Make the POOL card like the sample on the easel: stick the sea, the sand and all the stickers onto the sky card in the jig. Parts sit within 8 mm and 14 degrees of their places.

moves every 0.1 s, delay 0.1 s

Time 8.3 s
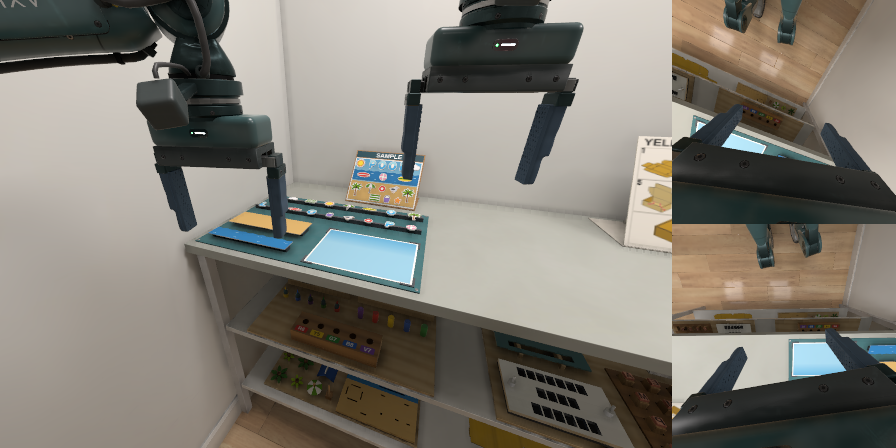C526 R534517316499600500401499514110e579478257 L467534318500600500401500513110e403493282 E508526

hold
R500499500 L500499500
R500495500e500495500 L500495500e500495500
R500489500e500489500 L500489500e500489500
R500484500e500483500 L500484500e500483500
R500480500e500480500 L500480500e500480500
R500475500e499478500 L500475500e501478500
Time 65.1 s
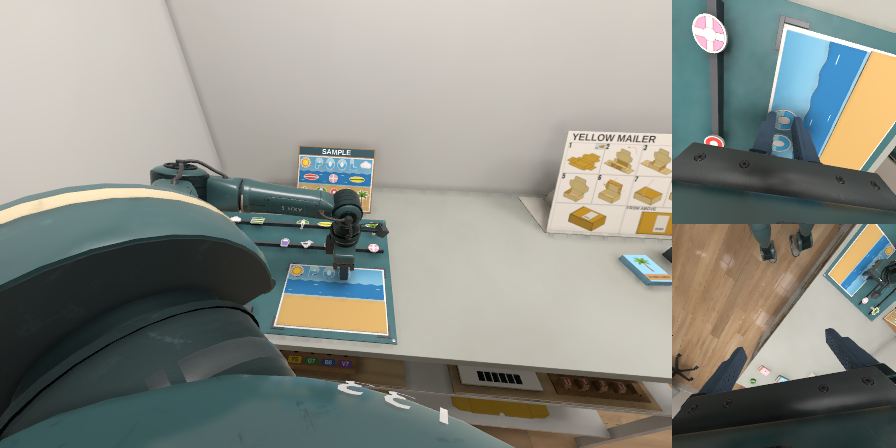C542 R581511281499600500429499570110e582471207 L504633352500600500492500400023e432560340 E545542

hold
L500496500
L498489500499499500530
L490480503
L479477506500500500500
L464484510
L455493513
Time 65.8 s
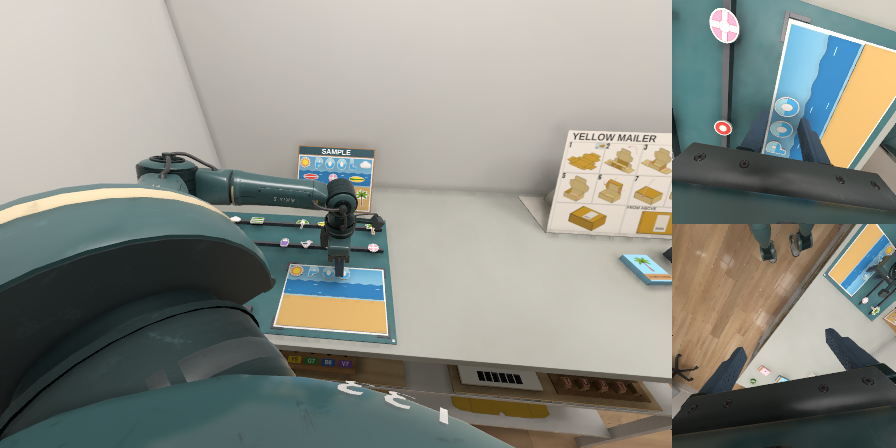C542 R581511281499600500429499570110e582471207 L500626353500600500493500400045e427555339 E545542

L450498515
L449499515
L449500514
L449501514
L449501515
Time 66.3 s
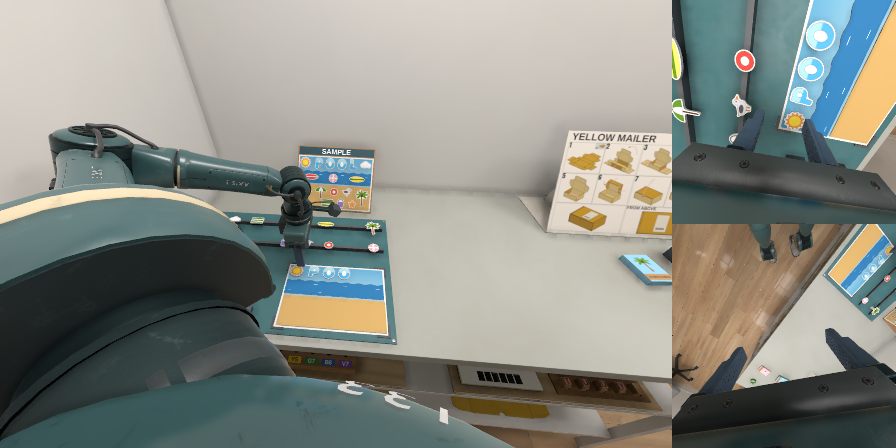C542 R581511281499600500429499570110e582471207 L472624360500600500493500400053e409537329 E545542

L449500515
L450500514
L450500515
L449500515e491486487
L449500515
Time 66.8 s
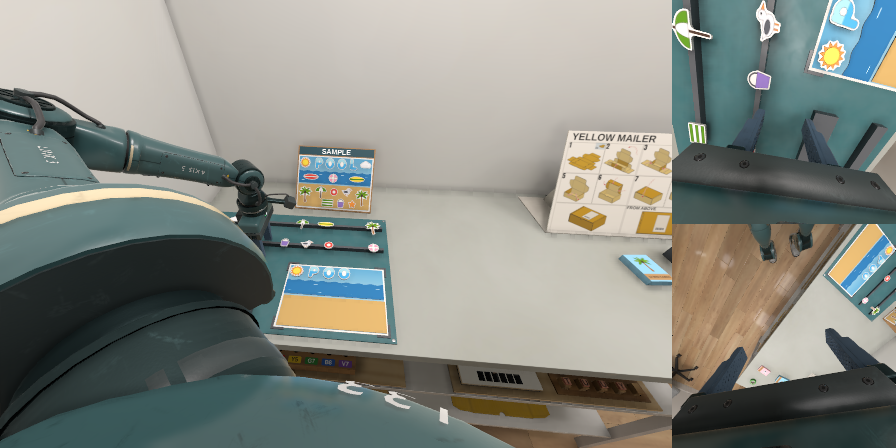C542 R581511281499600500429499570110e582471207 L445624368500600500493500400053e403526321 E545542

L450500515
L449500515
L450500515
L450501514
L452502514
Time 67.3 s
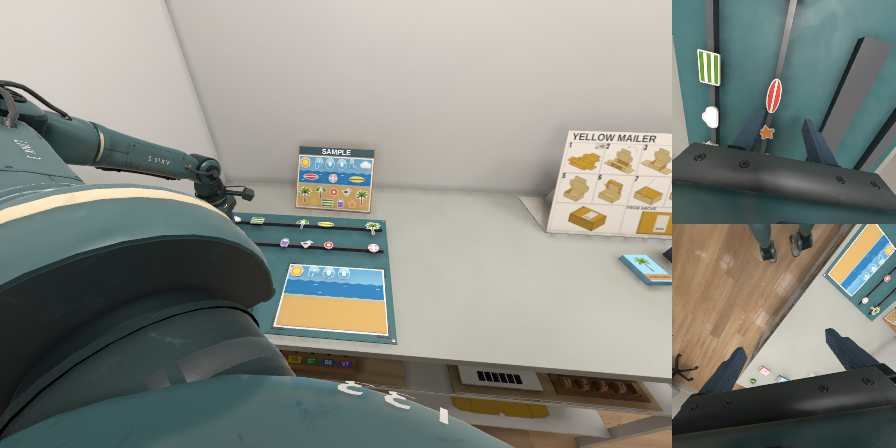C542 R581511281499600500429499570110e582471207 L421624375500600500493500400053e401524319 E545542

L455502513
L464503511
L474503508
L484502504
L491500502
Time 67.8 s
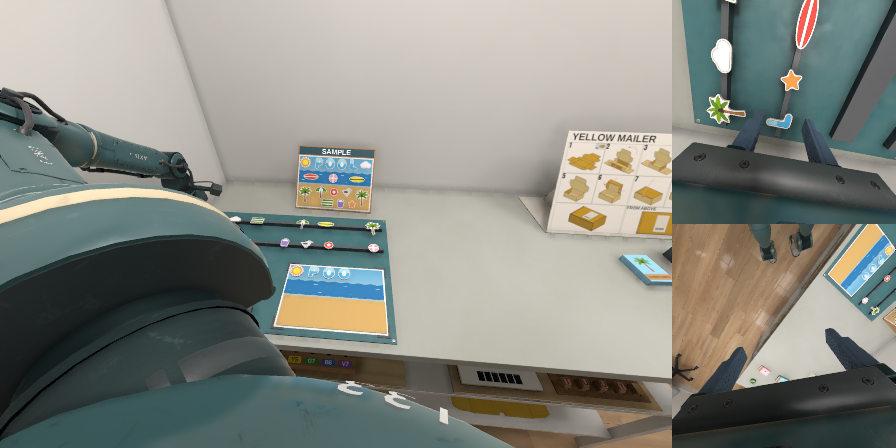C542 R581511281499600500429499570110e582471207 L399625381500600500493500400053e402527320 E545542

L497500501
hold
hold
L497503502500499500500
L495506504
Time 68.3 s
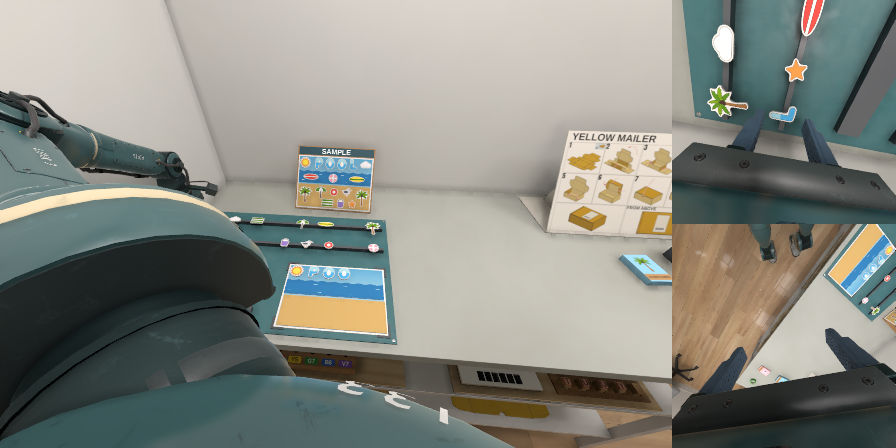C542 R581511281499600500429499570110e582471207 L397626382500600500493500400053e402528321 E545542

L497509503500499500500
L500509501
L500508500
L500506500
hold
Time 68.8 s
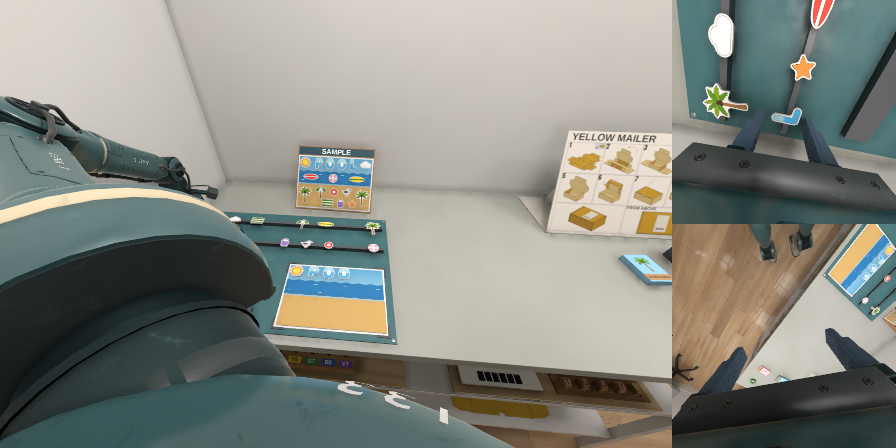C542 R581511281499600500429499570110e582471207 L396630382500600500494500400053e403530323 E545542

hold
L500500500500500500482
hold
hold
hold
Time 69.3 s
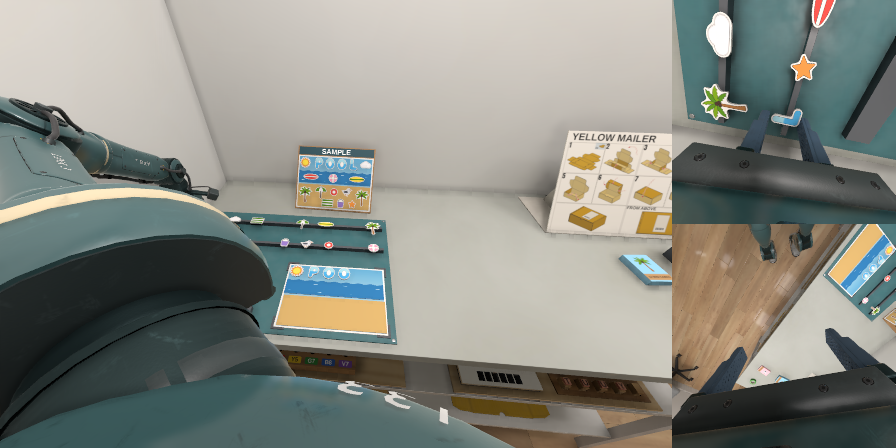C542 R581511281499600500429499570110e582471207 L396630382500600500494500400037e403531323 E545542

L500498501
L500492500
L502486499
L515486495
L531489491
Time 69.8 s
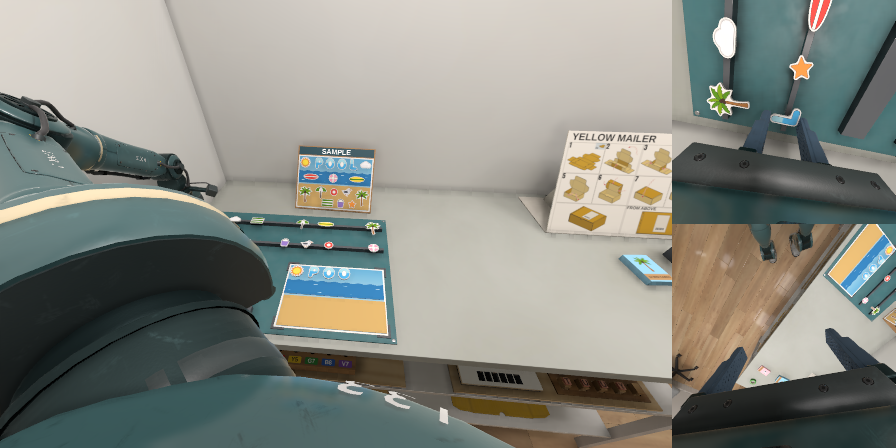C542 R581511281499600500429499570110e582471207 L399626382500600500494500400037e402527321 E545542

L545494488e496491493
L552498486e497496495
L555500485e500497499
L555500484e502498502
L555500484
